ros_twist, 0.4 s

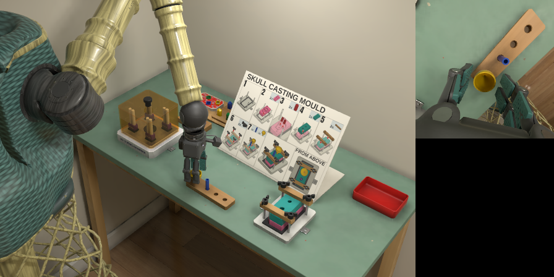R 414 -373 60, 0 0 -100, -98 -19 0, 58. Base. Camera -764 -1054 1230, 70 38 -60, 47 -88 0

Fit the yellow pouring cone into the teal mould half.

twist: {linear: {x: 0.000, y: 0.001, z: -0.001}, angular: {x: 0.00, y: 0.00, z: 0.00}}
gripper: {position: 0.041}
cmd_vel: {linear: {x: 0.000, y: 0.000}, angular: {z: 0.000}}
